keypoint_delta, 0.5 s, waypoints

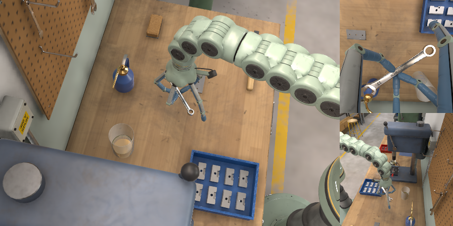R 90 1152 617, 0 100 0, -89 0 -46, 9, tips 0 -14 166, 109 -35 186, 5 7 165, -6 8 165, -120 -39 181. Camera 1372, 5 90 43, 100 -6 0

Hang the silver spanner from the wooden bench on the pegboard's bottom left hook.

R529364474449499491461492520t500505497i500500500m501497499r500495498l498499498
